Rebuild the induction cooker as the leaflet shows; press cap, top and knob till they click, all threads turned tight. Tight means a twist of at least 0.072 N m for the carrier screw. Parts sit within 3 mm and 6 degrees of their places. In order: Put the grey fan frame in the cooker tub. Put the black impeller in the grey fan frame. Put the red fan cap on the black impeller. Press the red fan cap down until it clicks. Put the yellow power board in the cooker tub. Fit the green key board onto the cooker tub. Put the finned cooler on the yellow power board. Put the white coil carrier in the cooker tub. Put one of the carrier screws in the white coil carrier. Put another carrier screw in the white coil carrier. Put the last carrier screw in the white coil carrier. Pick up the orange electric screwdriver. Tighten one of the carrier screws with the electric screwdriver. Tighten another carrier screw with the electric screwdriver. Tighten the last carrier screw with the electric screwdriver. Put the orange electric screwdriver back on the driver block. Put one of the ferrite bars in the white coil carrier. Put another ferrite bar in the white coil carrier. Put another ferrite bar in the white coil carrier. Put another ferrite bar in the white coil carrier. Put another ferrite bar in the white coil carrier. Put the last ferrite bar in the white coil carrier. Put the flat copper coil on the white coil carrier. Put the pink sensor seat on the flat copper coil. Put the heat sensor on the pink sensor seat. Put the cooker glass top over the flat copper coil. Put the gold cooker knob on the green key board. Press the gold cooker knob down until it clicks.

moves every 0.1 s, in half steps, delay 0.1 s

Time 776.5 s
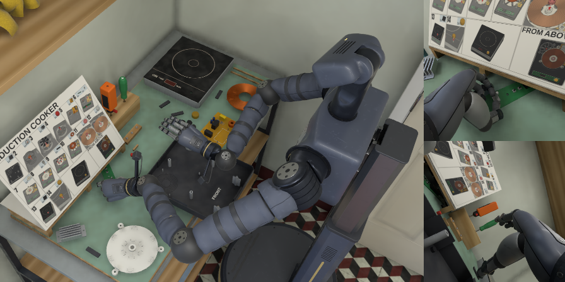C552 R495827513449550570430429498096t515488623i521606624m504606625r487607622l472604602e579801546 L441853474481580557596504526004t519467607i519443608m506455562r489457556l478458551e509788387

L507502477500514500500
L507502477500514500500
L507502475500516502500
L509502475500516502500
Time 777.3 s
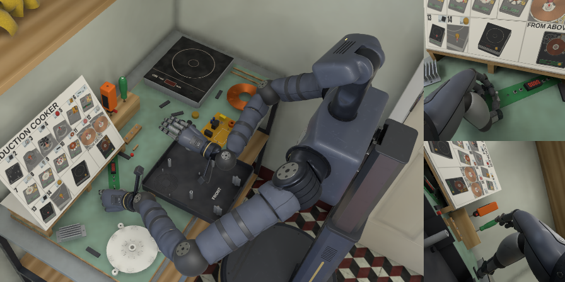C552 R495827513449550570430429498096t515488623i521606624m504606625r487607622l472604602e579801546 L446853464492580560600504507003t519467607i519443608m506455562r489457556l478458551e511782376

L517502478500508498500e502482480
L516502480500506498500
L516500480500504498500
L520500482
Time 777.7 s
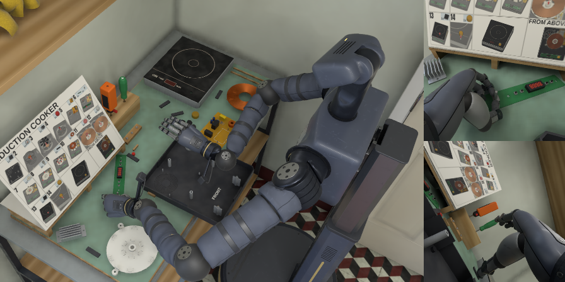C552 R495827513449550570430429498096t515488623i521606624m504606625r487607622l472604602e579801546 L449853460496580560600503503003t518467607i520442608m506455562r489457556l478458551e512779371

L516500486500502498500
hold
hold
Lt501487492i502514491
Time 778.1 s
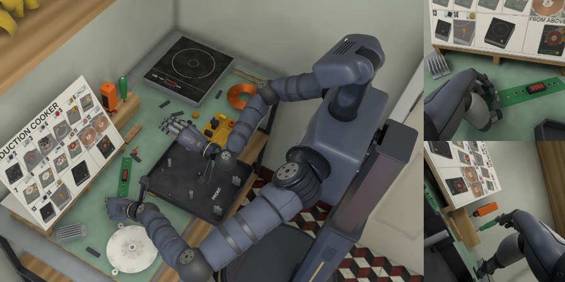C552 R495827513449550570430429498096t515488623i521606624m504606625r487607622l472604602e579801546 L452853457498580560600501501003t518466607i520442608m506455562r489457556l478458551e514777368

Lt501486492i502515491
Lt501487493i502514492
L498502500500496500500t501492495i502509494m500500499r500499499l500500499
L496500500500488498500t500494496i501508495
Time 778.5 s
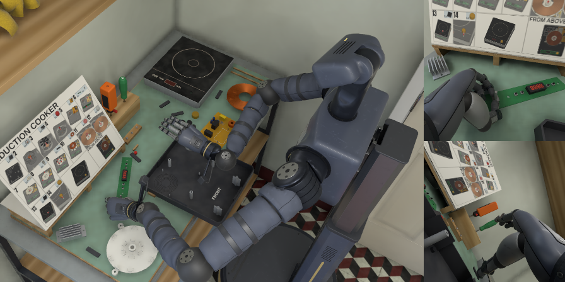C552 R495827513449550570430429498096t515488623i521606624m504606625r487607622l472604602e579801546 L452853457498580560600501501003t518466607i520442609m506455562r489457556l478458551e514777368

L496500500500480498500m501500500
L494500499500472498500m500500501l501500501
L494500501500466498500r500500501
L494500503500464500500
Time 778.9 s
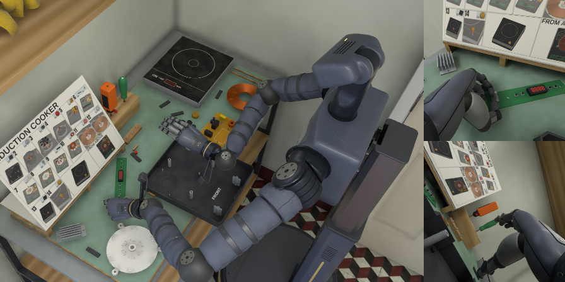C552 R495827513449550570430429498096t515488623i521606624m504606625r487607622l472604602e579801546 L451853457491580559599500515003t516466606i518442609m507455562r490457555l478458550e515780369

L496500504498470500500t502492496i502510494
L498502502500478500500t502491495i502511493
L498502500500486500500t502492496i502510494
Lt501494497i502508495e495498507
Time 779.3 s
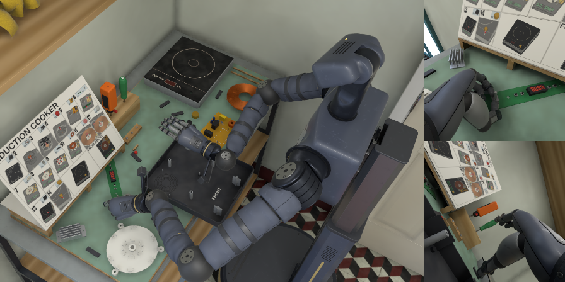C552 R495827513449550570430429498096t515488623i521606624m504606625r487607622l472604602e579801546 L449853457479580556593500536003t516466606i518442609m506455562r490457556l478458551e515784372

hold
L500500500t502493497i502509495
Lt501494497i501508495
Rm500499500
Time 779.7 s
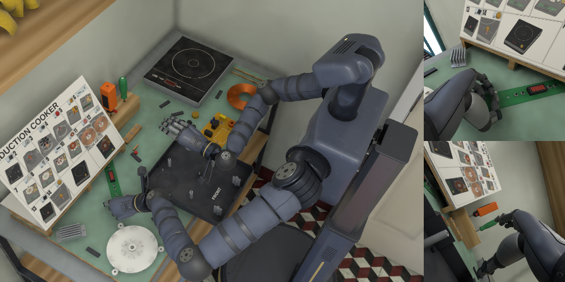C552 R495827513449550570430429498096t515488623i521606624m504606625r487607622l472604602e579801546 L449853457477580555592499538003t517466606i519442608m506455562r490457556l478458551e514784373

Ri498500500m500485500r500492501l500499501
Ri496500500m500453485r500462496l502480507
Ri495500500m501446465r502438471l505448498
Rm502460454r502448450l507439471
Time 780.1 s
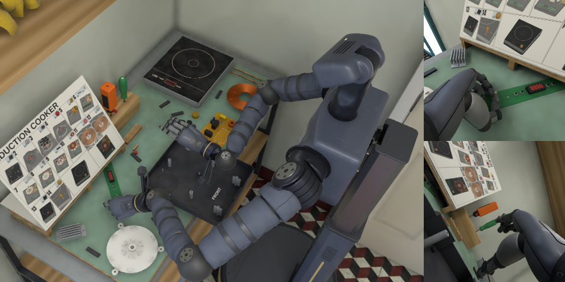C552 R495827513449550570430429498091t515488623i519606624m504584623r487591623l472598605e579801546 L449853457478580555592499538003t517467607i518442608m506455562r490457556l478458551e514784373

Ri498500500m502484466r503476452l505461452
Rl502488465
Rl500500484
Rm500500498l500501495
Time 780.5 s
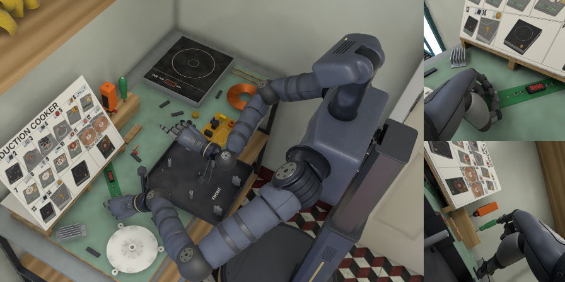C552 R495827513449550570430429498071t515488623i515605624m506544575r490540567l479538564e579801546 L449853457478580555592499538003t517467607i518442608m506455562r490457556l478458551e514784373

R496500500500496496500t500508501i500492501m500500499
R488502497499492492500t500512502i500489502
R480504496496486485500t500513501i500487501
R474508495495478477500t500510497i500487492
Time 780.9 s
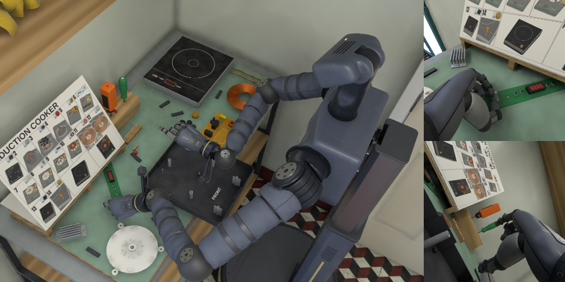C552 R494827512448551568428431497060t515495624i515598625m506544574r490540566l478539560e579801547 L449853457478580555592499538003t517467607i518442608m506455562r490457556l478458551e514784373

R468508494495474473500t500510491i500489489
R467508492495472473500t500512483i500489483
R467508492495472473500t501510485i501490489
R467506492495472473500t501511491i502490495e485462524
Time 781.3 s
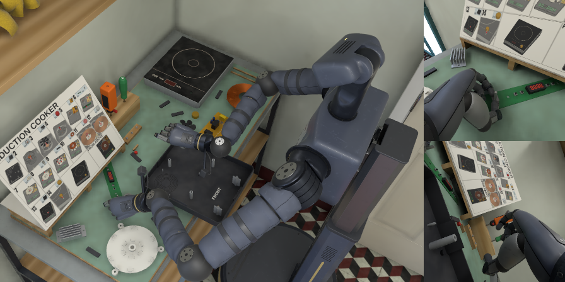C552 R486830510448564556417447483033t516513612i515578610m506544574r490540566l478539560e578796552 L449853457478580555592499538003t517467607i518442608m506455562r490457556l478458551e514784373

R465506492495474473500t501511497i501491499e482458520
R465508492493474473500t501511499i501489500e482458516
R465508492493472473500t501509500i501495500
R465508492495472473500i501495500
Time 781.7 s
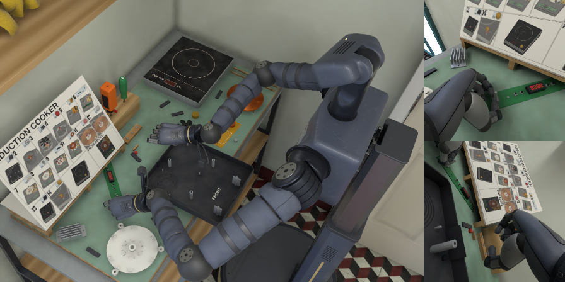C552 R479832508452576543413463468013t517526607i517566608m506544574r490540566l478539560e574788556 L449853457478580555592499538003t517467607i518442608m506455562r490457556l478458551e514784373

R465508492495474473500t500504500
R465508492493474471500t499497498i500495498m500500499r500500499l501500499
R465508492493472471500t500498500i500499500m500499500
R465508492495472473500t500500499i500498499m500499500
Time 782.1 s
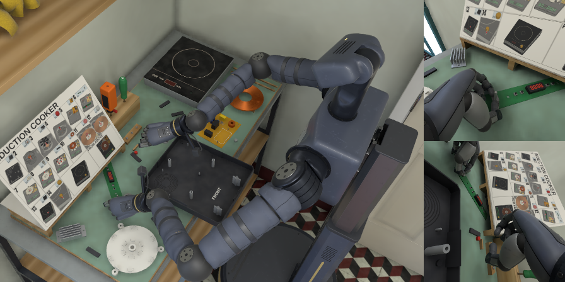C552 R472834506461586532415480452008t517529606i518561607m506544574r490540566l479539560e569778556 L449853457478580555592499538003t517467607i518442608m506455562r490457556l478458551e514784373

R467508492495474473500t501507498i501494498m500500498r500501498l500500498
R467508492493476473500t500501500i500499500m500501500r500501500l500500501e465468458
R467508492495478477500t500501501i499503501r500500501l500500501e475500453
R473516491494480481500e482526448
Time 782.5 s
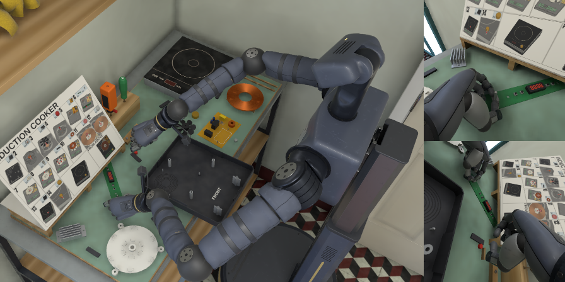C552 R464837504474594523423494437004t518532605i518559607m506544573r490541565l479539559e561767549 L449853457478580555592499538003t517467607i518442608m506455562r490457556l478458551e514784373

R481522494496484485500e486534448
R491528495497490490500e493534457
R496528498499494494500
R498526500
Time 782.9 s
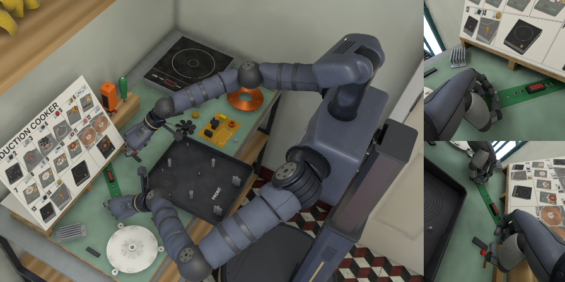C552 R461842502481596518429499430006t518532606i518562608m506544574r490540566l479539560e558773538 L449853457478580555592499538003t517467607i518442608m506455562r490457556l478458551e514784373

R498524500500498500500
R500526500
R500524498
R500524500
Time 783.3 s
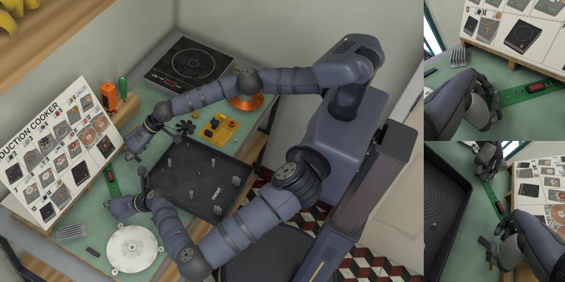C552 R461847502481597518430500429006t518532606i518562608m506544574r490540566l479539560e558777534 L449853457478580555592499538003t517467607i518442608m506455562r490457556l478458551e514784373

R500520500
R500510500
hold
hold
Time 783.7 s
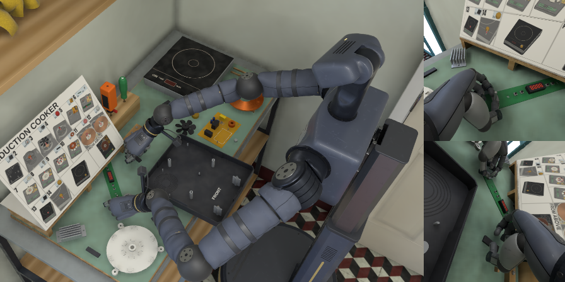C552 R461850502481597518430500429006t518532606i518562608m506544574r490540566l479539560e558779531 L449853457478580555592499538003t517467607i518442608m506455562r490457556l478458551e514784373

R504508504
R505514507500500498500
R503518506
R500516504
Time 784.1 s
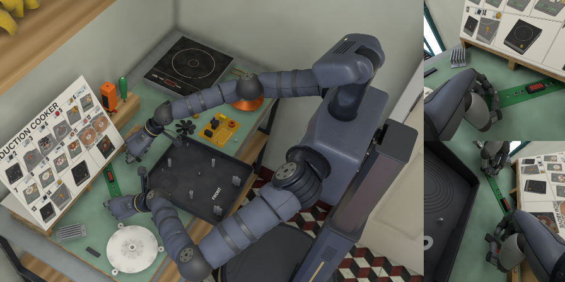C552 R461852503482597518430500429006t518532606i518562608m506544574r490540566l479539560e558780531 L449853457478580555592499538003t517467607i518442608m506455562r490457556l478458551e514784373

hold
hold
hold
Rt500505500i500496501
hold
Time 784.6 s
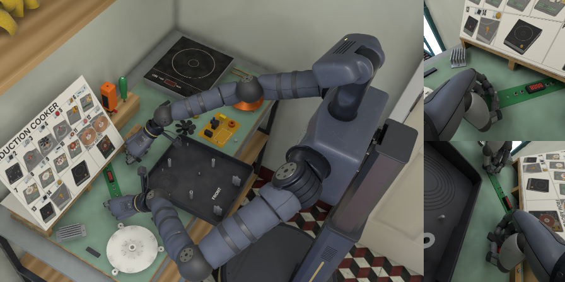C552 R461854503482597518430500429006t518532606i518562607m506544574r490540566l479539560e558781529 L449853457478580555592499538003t517467607i518442608m506455562r490457556l478458551e514784373

Ri501495500
Rt500499499i500499499
Rt501501498i501497498m500500499r500500499l500500499
Ri501496498m500500497r500500497l500500497
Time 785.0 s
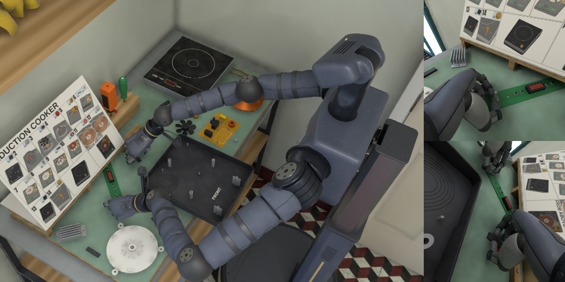C552 R461854503482597518430500429002t517534606i518560608m506544574r490540566l479539560e558781529 L449853457478580555592499538003t517467607i518442608m506455562r490457556l478458551e514784373

R500502500t500503499
Rm500500497r500500497l501500497
Rt500504498i500496498m500500497r500500497
Rt500505498i500495498m500500497l500501498
Rt501506498m500500497r500500497l500500498
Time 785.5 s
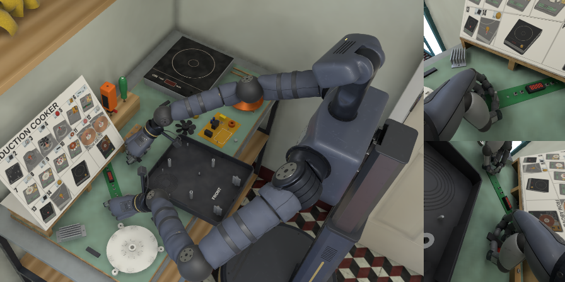C552 R461854503482597518430500429002t518534606i518559607m507544569r491540561l479539556e558781529 L449853457478580555592499538003t517467607i518442608m506455562r490457556l478458551e514784373

R500490500i501494498m500500497l500501498
R502472496m500500497r500501497l500501498
R505456507500506500500i501495497m500500497l500501498
R511450529500514500500t500503498i501497498m500501498
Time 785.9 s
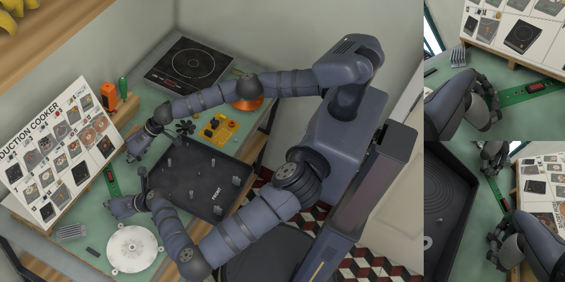C552 R461850503482597518429500429002t518534606i518559608m507544565r491541558l479541553e558780531 L449853457478580556592499538003t517467607i518442608m506455562r490457556l478458551e514784373

R516462556500522500500m500501500r499502500
R521482577500530500500t500504498m500500501e520472571
R522496589500536500500i500496498r499501500
R521500593500540500500t500505498i500495498m500500499r500501499l500501500
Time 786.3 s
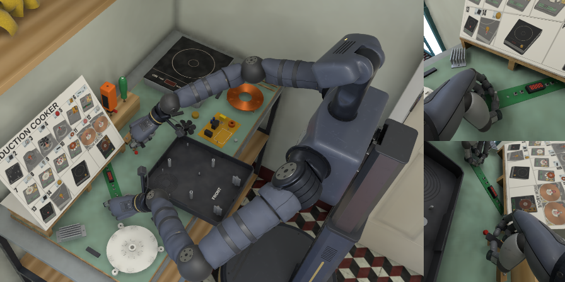C552 R464844513485597521420500440002t518534606i519559608m507545564r490542558l479541552e561774546 L449853457478580555592499538003t517467607i518442608m506455562r490457556l478458551e514784373

R524500591498540500500i500496498l500501499
R524498591500538500500t500503499i500498499l500501500
R522498591500538500500m500500502r500499501l501499501
R522500591500538500500m500499502l501499502e526494535
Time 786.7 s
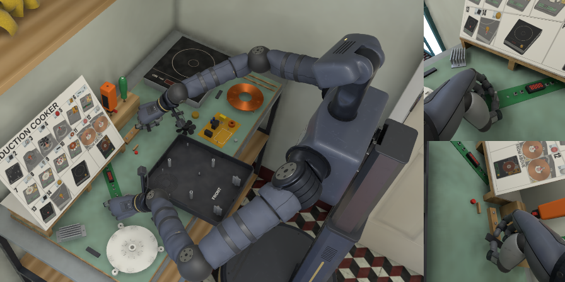C552 R470844536492597525405500469002t518534607i518559608m507545564r490543557l478542552e567772557 L449853457478580555592499538003t517467607i518442608m506455562r490457556l478458551e514784373

R520506587500536500500m500499502r500499502e521496527
R517512577500532500500e516502518
R514522556500524500500
R509532529500512500500
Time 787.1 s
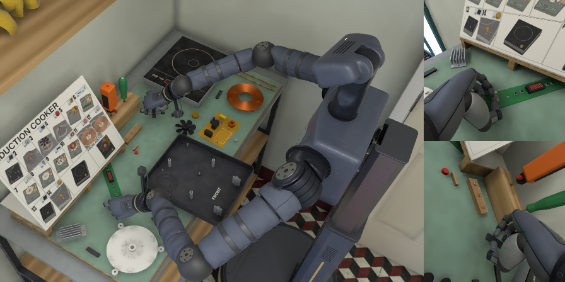C552 R474846553498597525400500494002t518534607i518559608m507544566r490542559l479541553e572772563 L449853457478580555592499538003t517467607i518442608m506455562r490457556l478458551e514784373

R503530510
hold
R500502500502500500500
L500500500t501494498i502509495
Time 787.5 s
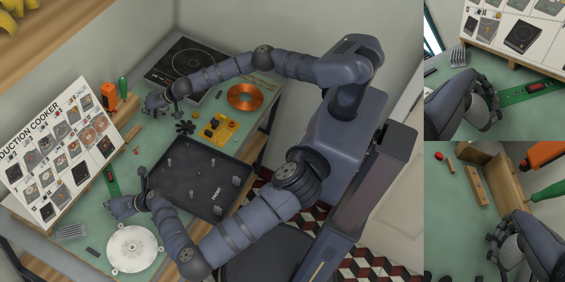C552 R475850556499597525400500497002t518534607i518559608m507544566r490542559l479541553e572775562 L449853457478580555592499538003t517467607i518442608m506455562r490457556l478458551e514784373

hold
R500500500496500500500
R500502500492498499500
R500506502484496498500
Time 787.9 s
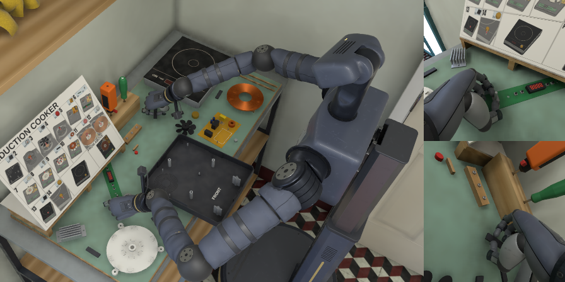C552 R475850555499597524400500497002t518534607i518559608m507544566r490542559l479541553e572775562 L449853457478580555592499538003t518467607i519443608m506455562r490457556l478458551e514784373

R502510502476494497500
R502510502472494499500
R502510502472494499500
R500508504474494499500
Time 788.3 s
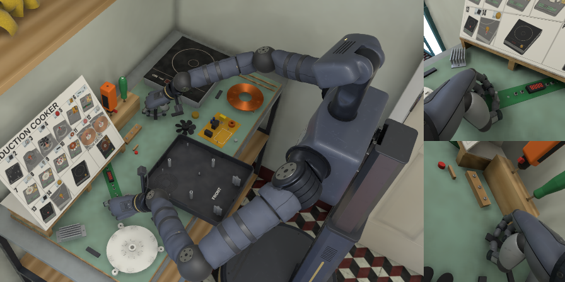C552 R475852555500600507400500492002t518534607i518559608m507544566r490542559l479541553e573777562 L449853457478580555592499538003t518467607i519443608m506455562r490457556l478458551e514784373

R500506502480494500500
R500504500490496501500
hold
R500502498498500500500
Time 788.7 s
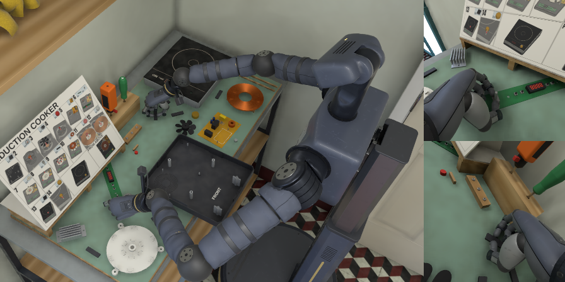C552 R475853555500600495401500489002t518534606i518559608m507544566r490542559l479541553e574780561 L449853457478580555592499538003t518467607i519443608m506455562r490457556l478458551e514784373

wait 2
Rt500502499i500499499
Rt500500501i500500501
Rt500498500i500502500
Rt500497500i500503500
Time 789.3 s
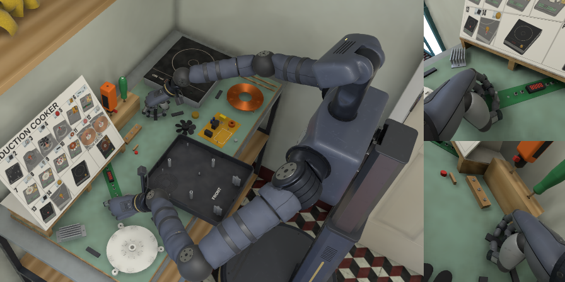C552 R475854555500600495401500489002t518534607i518559608m507544566r490542559l479541553e574780561 L449853457478580555592499538003t518467607i519443608m506455562r490457556l478458551e514784373

hold
Rm500500503r500500502l500500502
R500486500m500500505
R500466498502500500500m500500506
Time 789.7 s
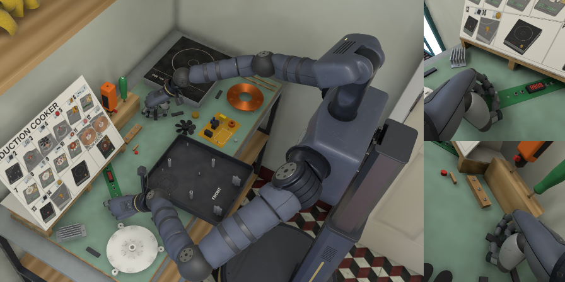C552 R475854555500600495401500489006t517532606i518562608m507544567r490542560l479541554e574780560 L449853457478580555592499538003t518467607i519443608m506455562r490457556l478458551e514784373

R497446488506498501500m500500505r500500502l500500502
R492436469510494501500e496454520
R482442444516490504500t500497500i499503500r500500502
R475464421525486507500r500500502l500500502
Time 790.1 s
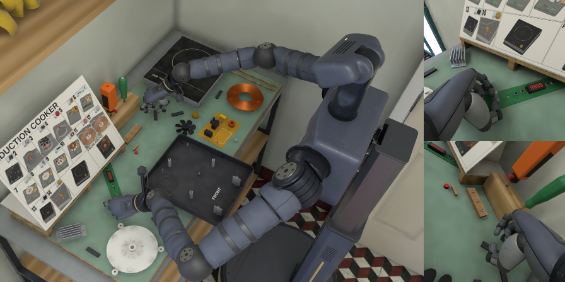C552 R474842551499600500401499486006t517531606i518562608m507544574r490542563l478541557e574774565 L449853457478580555592499538003t518467607i519443608m506455562r490457556l478458551e514784373

R471486404529482507500
R469496400531482508500
R469498400531482508500r500499501l500499501
R469500402531482508500e458490433
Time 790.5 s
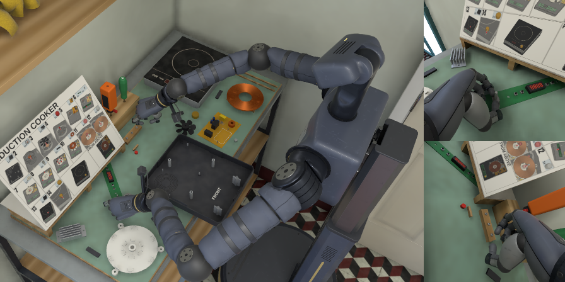C552 R467839531492597521404498474010t517529606i517565608m507544574r490542564l478540558e567770558 L449853457478580555592499538003t518467607i519443608m506455562r490457556l478458551e514784373

R473504406529482509500r500499501
R474510412527484509500r500499501l501499501e468518426
R480524431521488507500e482538431
R487536456514492504500e494546445
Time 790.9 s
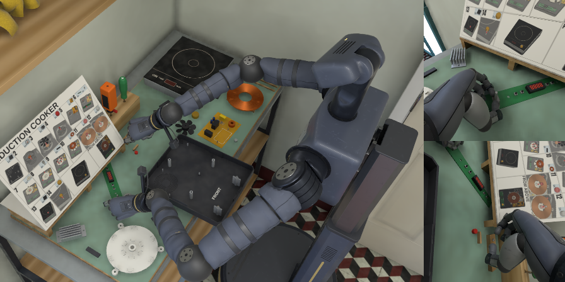C552 R462840515484591537407499463010t518529606i517565608m507544574r490540566l478539559e559770543 L449853457478580556592499538003t518467607i519443608m506455562r490457556l478458551e514784373

R494544479e503546460
R499542494e507542473
R500530500e508530483
R502514500
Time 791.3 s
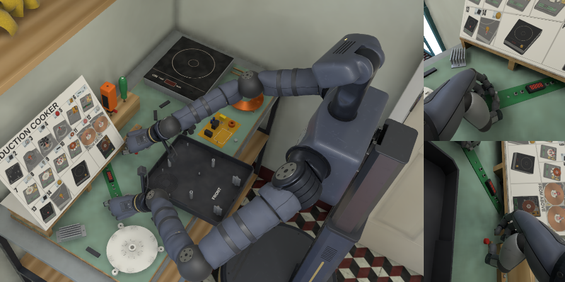C552 R460849509482589542408500460010t518529606i517565608m507544574r490540566l479539560e558779533 L449853457478580555592499538003t518467607i519443608m506455562r490457556l478458551e514784373

hold
R500500502502500500500
hold
R500500500
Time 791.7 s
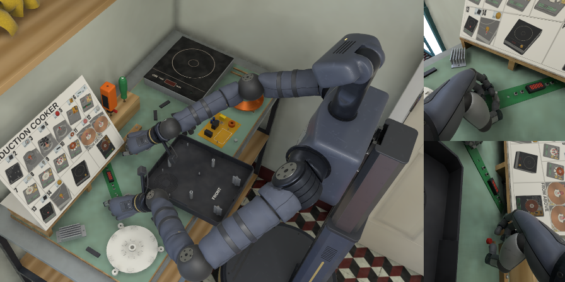C552 R460850509481588543408500460010t518529606i517565608m507544574r490540566l479539560e559781532 L449853457478580555592499538003t518467607i519443608m506455562r490457556l478458551e514784373

R500504502
R499510506
R499516508
R499518510
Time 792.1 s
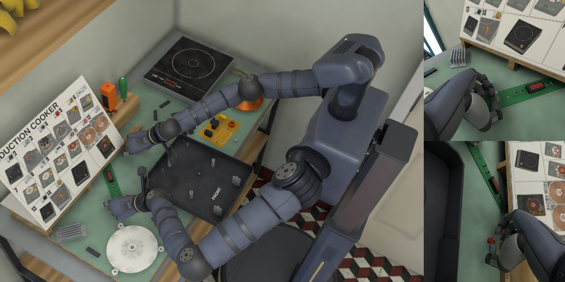C552 R460851510481588543408500460010t518529606i517565608m507544574r490540566l479539560e559782532 L449853457478580555592499538003t518467607i519443608m506455562r490457556l478458551e514784373

R499514506
hold
R500500500
Rt500504500i501496500
Rt500505500i501495500
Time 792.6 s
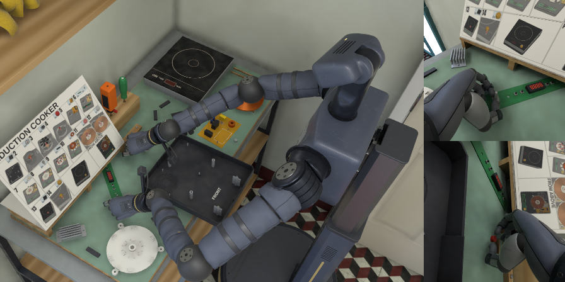C552 R460853511481588543408500460010t518529606i517565608m507544574r490540566l479539560e559783530 L449853457478580555592499538003t518467607i519443608m506455562r490457556l478458551e514784373

Ri501495500
Ri500495500
Rt500501500i500495500
Rt500502500i500495500
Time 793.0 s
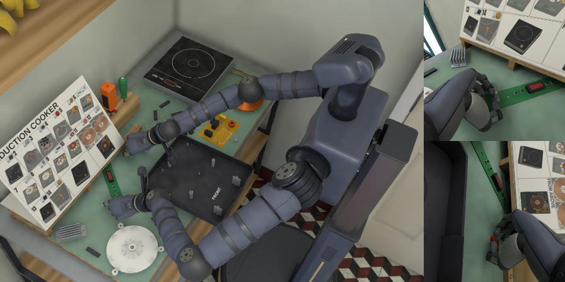C552 R460853511481588543408500460003t518533607i518560608m507544574r490540566l479539560e559783530 L449853457478580555592499538003t518467607i519443608m506455562r490457556l478458551e514784373

Rt500499499i500499499l500500499
Rt501502498i501498498m500500498r500500498l500501498
Rt501504497i501496497m500500497r500500497l501500497
Rt500502499i500498499m500500497r500500497l501500497
